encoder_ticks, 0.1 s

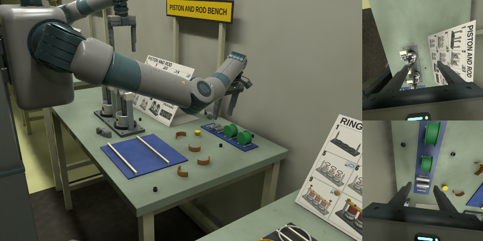R joints 62 11 -44 57 57 -97 -60, 764 -91 91, 0 25 -97, -100 -2 0, 75. L joints 93 65 -73 116 101 -107 145, 501 380 329, 0 0 -100, 100 3 0, 100. Torso joints 797. Base. Camera -110 -1102 604, 50 78 -38, 84 -54 1
2758,2171,1550,2699,2693,949,1366,75,3112,2789,1218,3373,3192,829,3695,100,797,0,0,2048

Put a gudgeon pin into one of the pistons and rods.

2756,2170,1549,2696,2691,953,1364,75,3111,2789,1218,3373,3192,829,3695,100,797,0,0,2048
